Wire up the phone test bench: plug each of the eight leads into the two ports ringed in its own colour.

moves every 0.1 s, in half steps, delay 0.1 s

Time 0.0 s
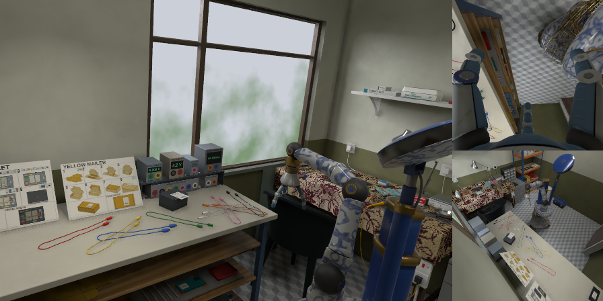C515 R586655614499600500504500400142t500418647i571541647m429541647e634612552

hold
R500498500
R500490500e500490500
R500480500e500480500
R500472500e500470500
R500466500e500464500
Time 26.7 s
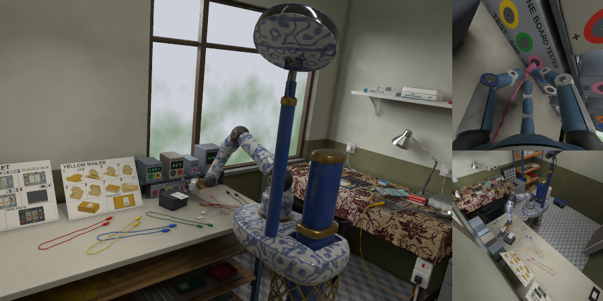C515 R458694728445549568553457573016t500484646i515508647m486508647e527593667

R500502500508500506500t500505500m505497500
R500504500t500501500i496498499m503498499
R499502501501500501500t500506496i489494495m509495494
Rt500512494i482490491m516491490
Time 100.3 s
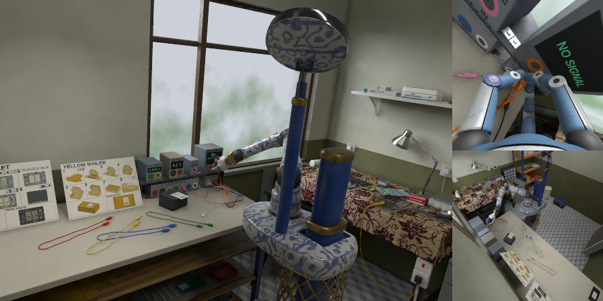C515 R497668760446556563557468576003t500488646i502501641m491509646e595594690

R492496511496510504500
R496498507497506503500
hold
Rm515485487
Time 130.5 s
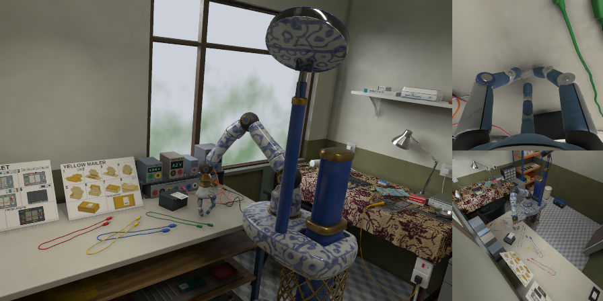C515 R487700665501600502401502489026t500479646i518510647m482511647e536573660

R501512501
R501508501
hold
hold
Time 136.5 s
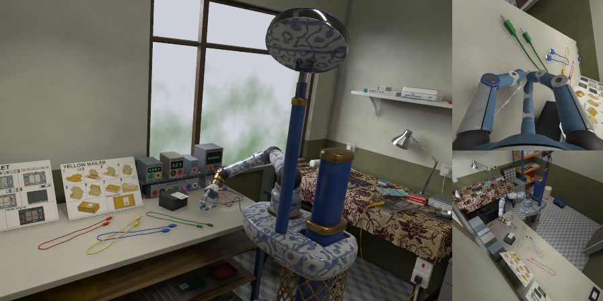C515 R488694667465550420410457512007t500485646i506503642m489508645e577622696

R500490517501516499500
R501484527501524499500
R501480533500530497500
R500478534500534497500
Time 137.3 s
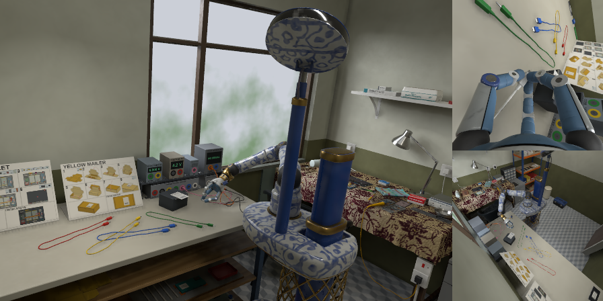C515 R487687679440552439420459543007t500485646i506503642m489508645e591614695

R501484535500536497500
R500488537500536497500
R500490537500536497500
R499492535500536497500
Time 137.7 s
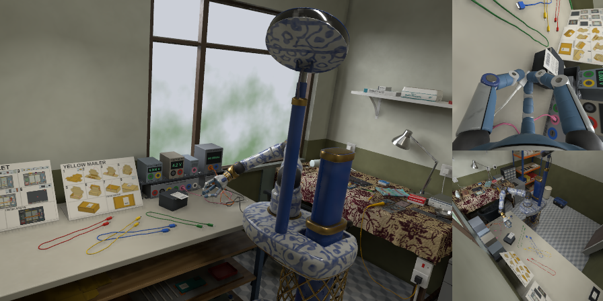C515 R487683687427553457433461563007t500485646i506503642m489508645e599608693

R499496535499536496500t500505498m503492497
R499500535499536496500
R499500535500536497500
R500500534500536497500
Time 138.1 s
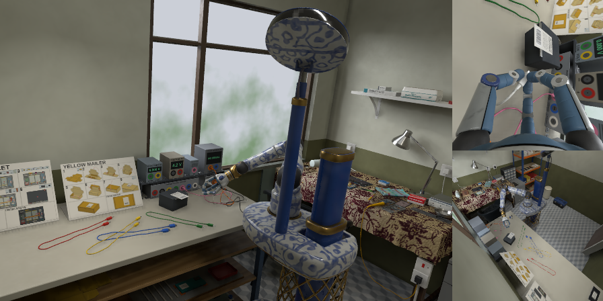C515 R487682696420555477452463579007t500485646i506503642m489507645e603605692

R500500534499536499500
R499500535499536499500
R497500534500536497500t500506497i499499500m505493497
R497502534499536496500i499500500m504494497
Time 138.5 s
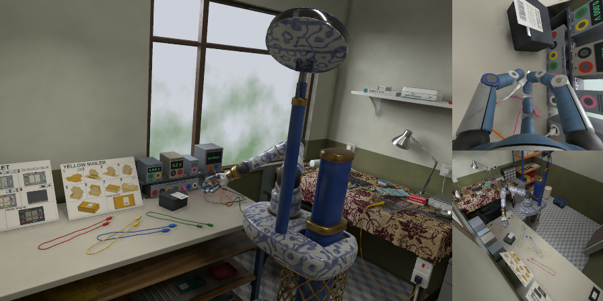C515 R486683705417556501477464591008t500485646i506503642m488507645e604603691

R499504535497536497500t500507497i498499499m506492496
R499508535499536499500t500505498i500500501m505493497
R496512535499536499500
R496514535499536499500t500507497i499499499m507492495
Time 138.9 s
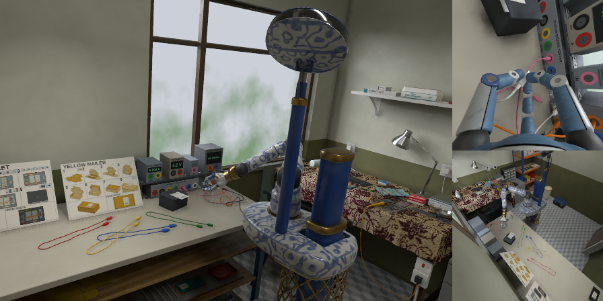C515 R486684713421558522501466594007t500485646i505503643m488507646e603603691

R497516534497536497500t500508496i497498497m508491494
R497518534497536497500t500509495i495497496m510490493
R497520537499536499500t500511495i495497497m511489493
R497520537499536499500t500512494i495497497m512488491
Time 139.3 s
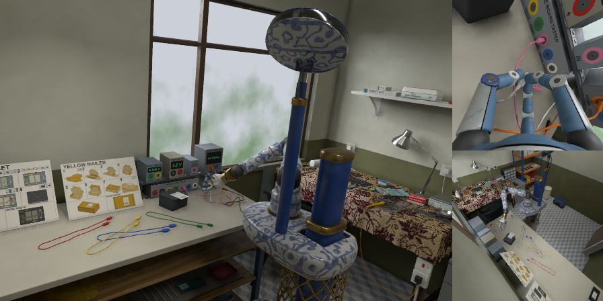C515 R485687722430559541526468591004t500486645i502501640m489507645e597605693

R496520535499536499500m514488490
R493518538499534499500t500512494
R486518540499528499500i496498498m514487490
R479516541499520499500
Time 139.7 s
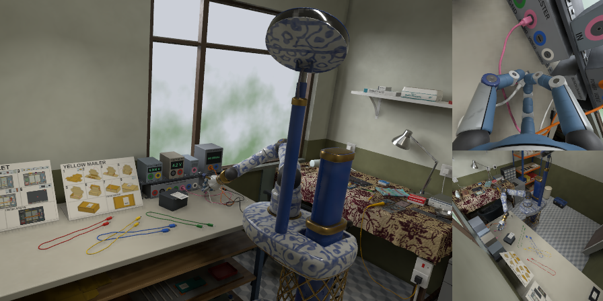C515 R485691729441560554546469583003t500486645i502501640m489507645e590610695

R473510541
R469508542500504500500
R470506538
R476504533
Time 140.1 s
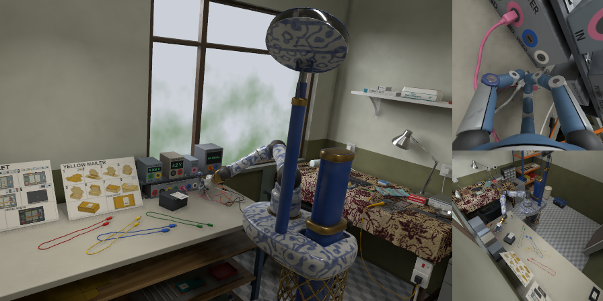C515 R479694740447561559553470579003t500486645i501501640m489507645e581612695

R484502521t500510495i499500500m511488492
Rt500508496i501502501m508489493
R499500501
hold
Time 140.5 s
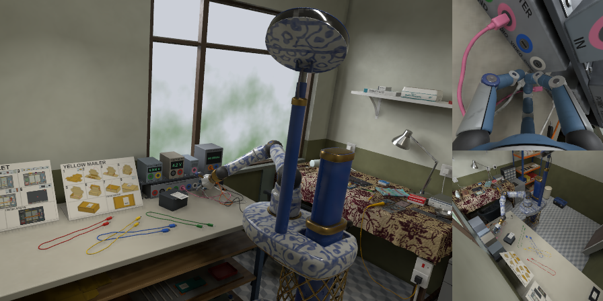C515 R476695743447561559553470579003t500486646i502501641m489507645e576613695

R500498500
R500498500
hold
R499500501503500500500
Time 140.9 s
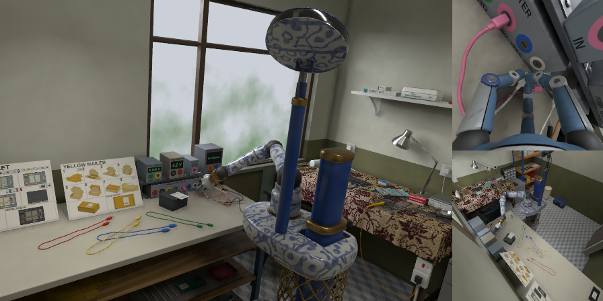C515 R476694743447561559553469579004t500486646i502502641m489507645e576613695

R497498506506500500500
R493498510510500501500
R490498513513500501500
R492498511513500501500
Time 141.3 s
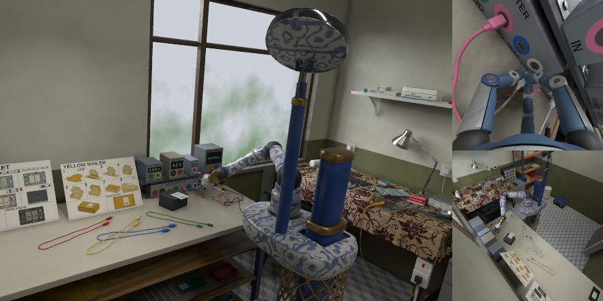C515 R475694745447557562553466577004t500486646i502502641m489507645e576615695

R493498510513498501500
R496498507
hold
Rt500506498i505503503m504492497
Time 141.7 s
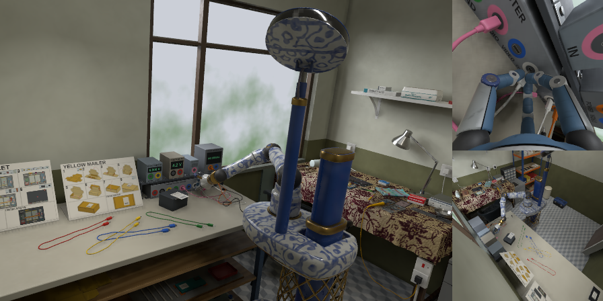C515 R473694747446552566553461575004t500486646i502502641m489507645e575618696

hold
Rt500506497i502501501m504493497
hold
hold
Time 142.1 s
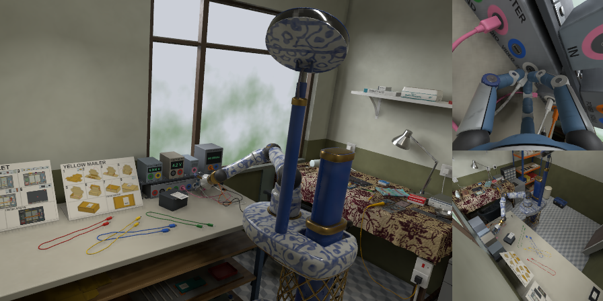C515 R474694747446552566553461575008t500486646i506504643m488507646e575618696

R499498501497500500500
R496498504494500497500
R496498507e496492499
R496498507e497502500
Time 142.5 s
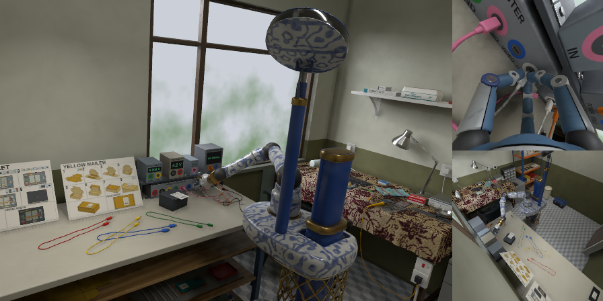C515 R473694747446555564553462576007t500486646i506504643m488507646e574617695

R497500506
R496500504
R496500504i499499499m507493495
R497500506t500507496i497498498m509492494
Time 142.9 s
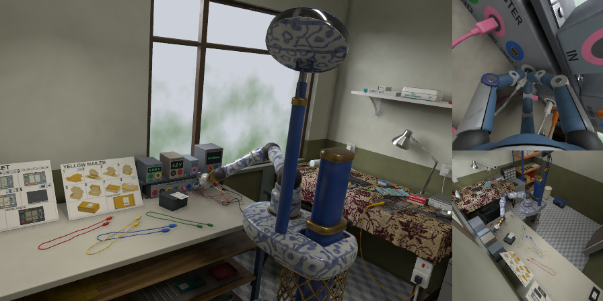C515 R472694748446555564553462576007t500486646i506504643m488507646e574617695

Rt500509496i496497497m510491493
Rt500510495i495497497m511490493
R497498503500500500500t500511495i495497497m512488492
Rt500513494i494497497m513487491
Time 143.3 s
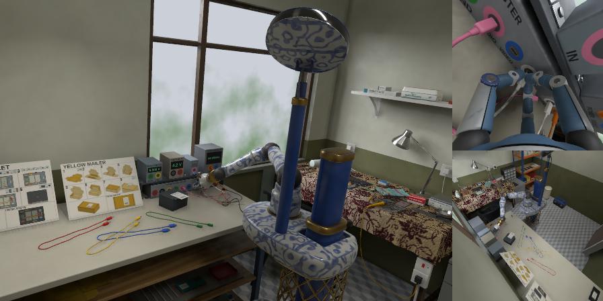C515 R472694748447555564553462576004t500486645i502501641m489507645e573617695

Ri495497497
R499500504500498500500t500513493i494497496m515487489
R499500504500496500500t500514492i494496495m516486488
R497500506500496500500
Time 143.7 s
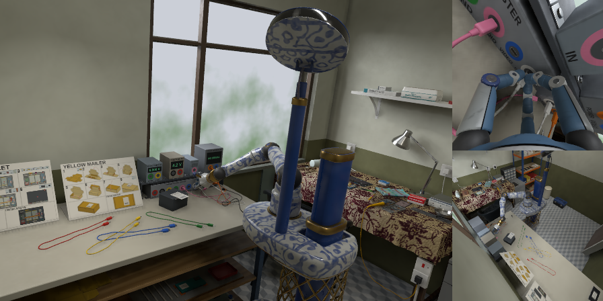C515 R472693748446555563552462577003t500486645i502501640m489507645e573617695

R496500507500496500500
R497500508500494500500
hold
R496502507
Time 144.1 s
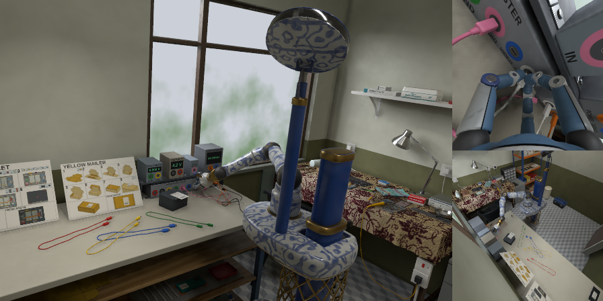C515 R472693749444556561549463579003t500486645i501501640m489507645e574616695

R494502506501504501500
R493502504501510501500i494497497
R493502504500512500500
R493502504501512499500
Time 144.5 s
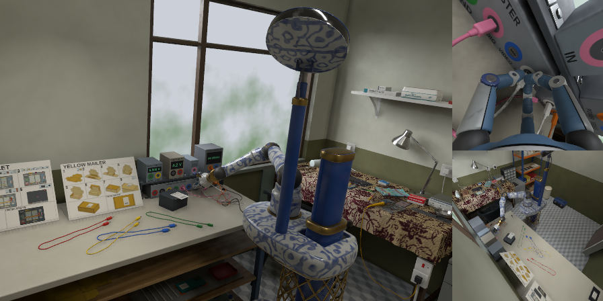C515 R472693749446555564552463577003t500486645i501501640m489506645e573617695

hold
R496502507500500500500
R497502508500494500500
R497502508500492500500
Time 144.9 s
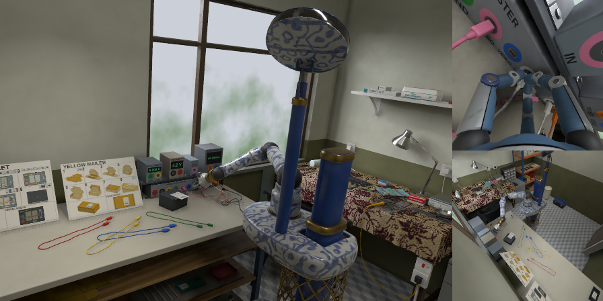C515 R472693749448555565554463575003t500486645i501501640m489506645e571617695

hold
hold
hold
R496502507503500503500t499520489i489495492m523483482
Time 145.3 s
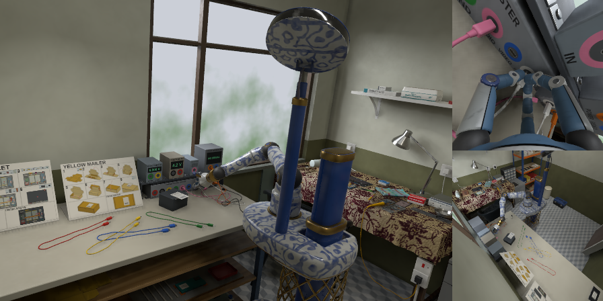C515 R472693749446556564552463577003t500486645i501501640m489506645e572616695

R494504508504500504500t499521488i488494491m524482480
R494504508506500503500t499521488
R494504508506500503500t499521488m524482480
hold
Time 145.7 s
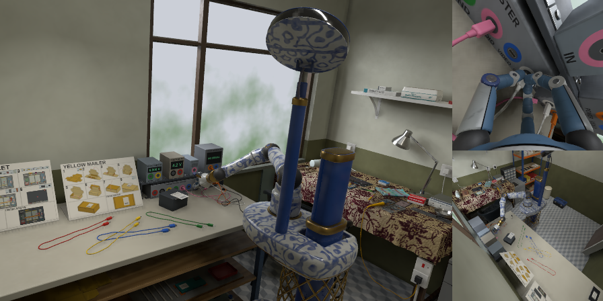C515 R472693749445553565553461576002t500487645i501501640m489506644e573618695

R493504510
hold
R492504511
hold
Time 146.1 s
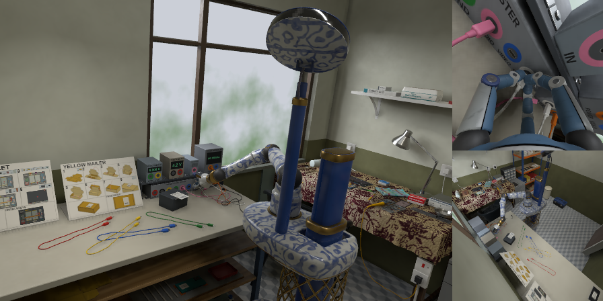C515 R472693749445552565553461575002t500487645i501501640m489506644e574619695

R493504513
Rt499521488i489495493
R490504513t500520489i487492489m525486482
hold
R493504510
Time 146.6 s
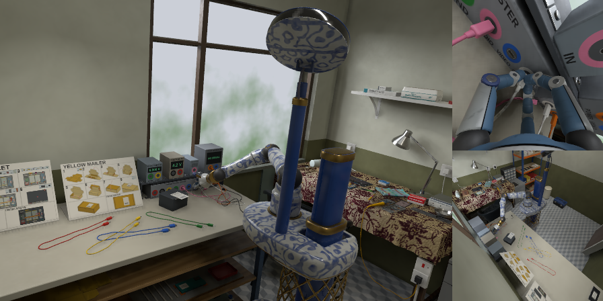C515 R471693750445552565553461575002t500487645i500501639m490507644e573619695

hold
Rm524483482
R494504508t500515492i491494493m518487487
R499504504t500505498i497498498m507495497
R501504501t500499500i501500500m499500500
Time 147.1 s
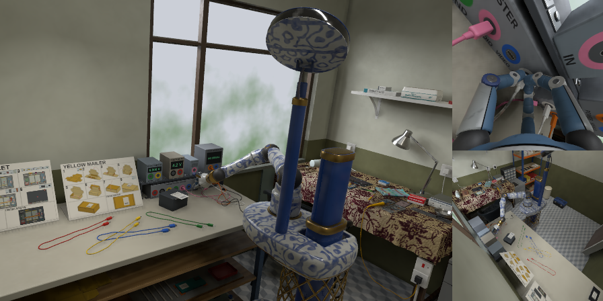C515 R471693750445552565553461575002t500487645i500501639m490508644e573619695

R501504501t500499500i501501500m499501500
R501502499t500499500i502501500m499501500
R506496492t500498499i502502500m498501499
R514490483
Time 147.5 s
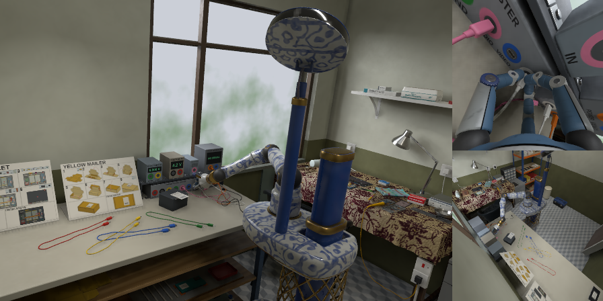C515 R471694750445552565553461575005t500485645i501501639m488509645e574619696

R518486479t500494500i509505503m494502500e524492501
R518484479t500495501i513507505m494502501
R520482475t500496502i513507506m495501502
R523478472499502499500t500498501i510505504
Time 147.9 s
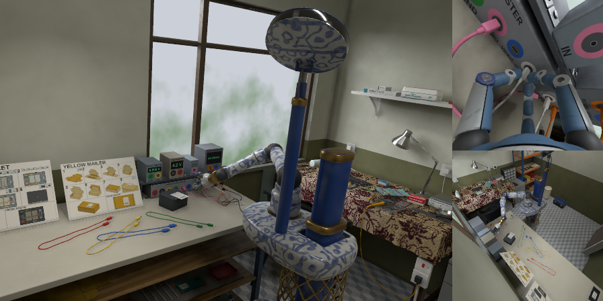C515 R475691745445552566553461575018t500480645i509506642m484511645e578617696

R528480475496506496500t500498501i506503503m498500501
R531484480492510492500
R533486484487512487500i502501501
R534488486484516482500e489446489
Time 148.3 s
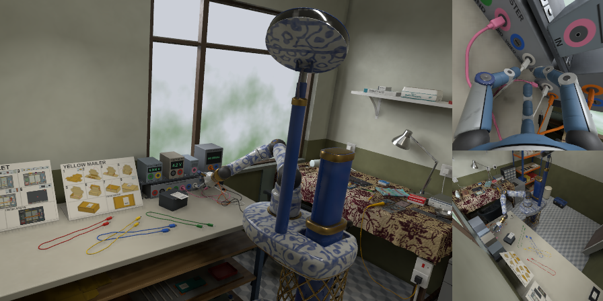C515 R481687740449555566555462574028t500477646i518511646m481511646e581610695

R531490489483516483500e486452489
R527492490486514486500i501500500
R521494493489510489500
R513494496493506493500
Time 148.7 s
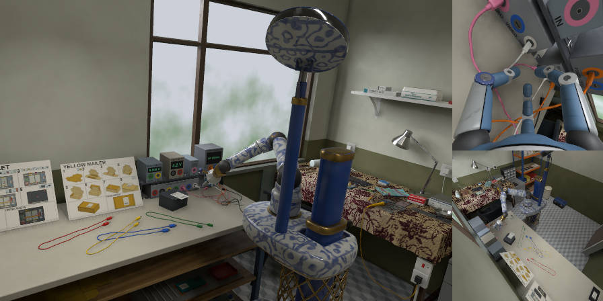C515 R488686737463567564559464572029t500477647i519511647m481511646e579600693

R507496499496504496500
R503498500499502499500
R500500500
hold
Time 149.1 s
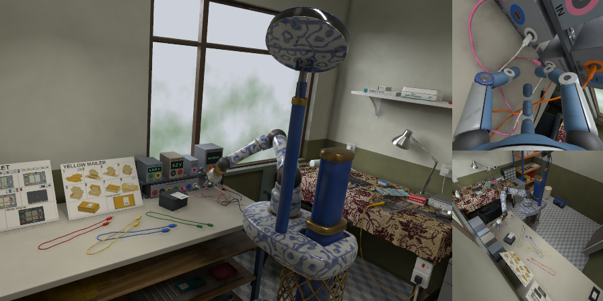C515 R490685737467571563560464572030t500477647i520511647m481511646e578597692

hold
R494506508t500501500i498499500m501499500
R492512517499498499500t500505498i493496497m506496497
R492514523497498500500t500501500i498499500m501499500
R492514523497498500500t500505498i493496497m506497497
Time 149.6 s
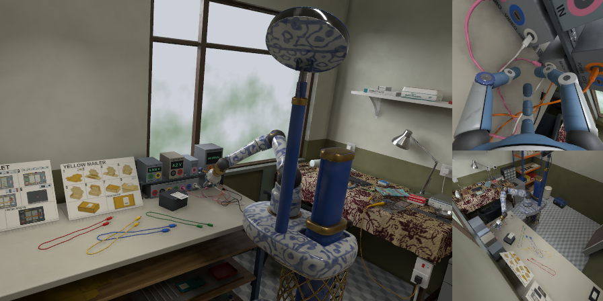C515 R489686739467571562559464572026t500479646i518510646m482510646e577598692

R490516524t500500501i502501501m499501502
R489516523499498499500t500502499i497498499m503499499
R489516523t500498501i504502502m497502502
R490516524499498499500m498501501e490522504
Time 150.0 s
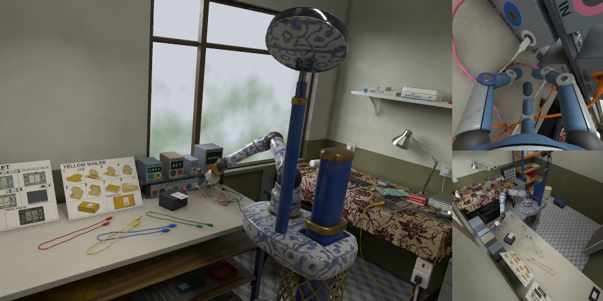C515 R487690744467572561558465574020t500481646i515508645m484509645e574601693

R490516524497498500500
R490514524
R490514521499498499500
R490516521
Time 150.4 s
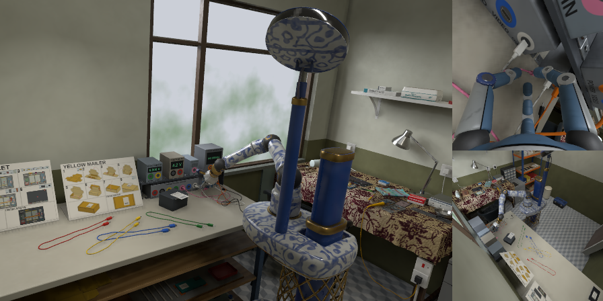C515 R484693749466573559557466575024t500480646i518510647m483510646e572606693

R493516518
R494518514
R497516508497500500500
R499516504
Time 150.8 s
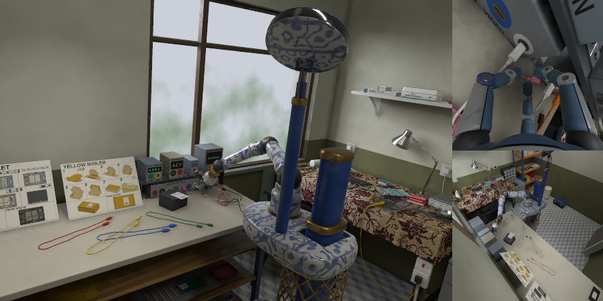C515 R483697753467574558556466575024t500480646i518510647m483510646e569609694

R499516501t500500501
R499516501
R499510501
hold
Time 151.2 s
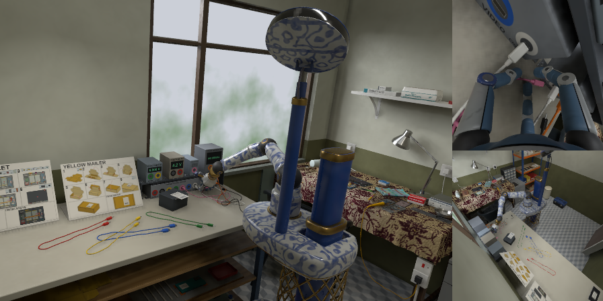C515 R482700753466575557556467576024t500481646i518510647m483510646e568611694

R500506503501500499500t500497501
hold
hold
Rt500496502m499500501
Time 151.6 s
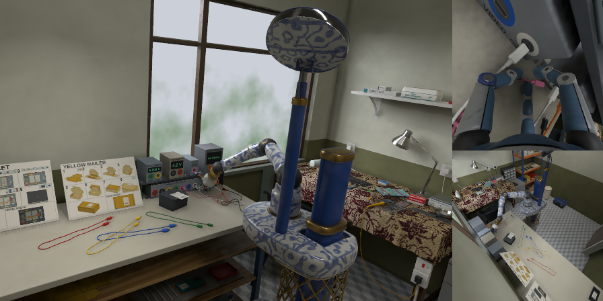C515 R482700753466575557556467576023t500481646i518510647m483510646e568611694

hold
Rm498500501
Rt500495502
hold
hold
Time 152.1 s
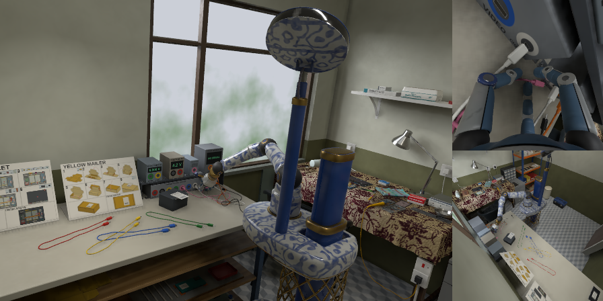C515 R482700753466575557556467576023t500481646i518510647m483510647e568611694

Rt500494502
hold
Rt500497501i499500500m499499500
R501506501t500503501i496498500m504497500
R501504501t500504501
R503504500t500504500i496497500m504498500
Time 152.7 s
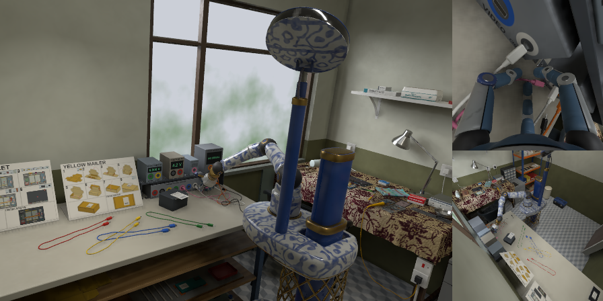C515 R482700753466575557556467576022t500481646i517510647m484509647e568611694

R503502500t500505500i495497500m505498500
Rt500504500m504497500
R503500500t500504501i495498500m504497500
R501500499t500504501i495497500m505497500
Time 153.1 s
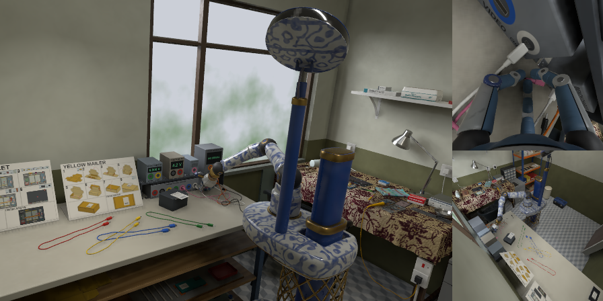C515 R483701753467575558556467576011t500487646i512507647m488507647e568611694

R501500499t500505500i495497500m505497500
R506500494500498500500t500506499i495497499m506496499
R514500486t500507499i495497500m506496499
R518498479500496500500t500507499i494497499m507495498e528494503
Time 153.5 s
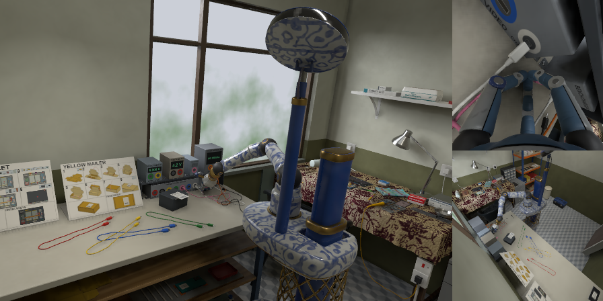C515 R483701752466575558556467576001t500492647i507504647m492505648e569611694

R520498477500494500500t500507499i493496499m507495498
R520500477t500509495i489493493m511493493
R520500477500496500500t500518489i478487484m522487484
R521500476500494500500t500525483i469482474m531482474
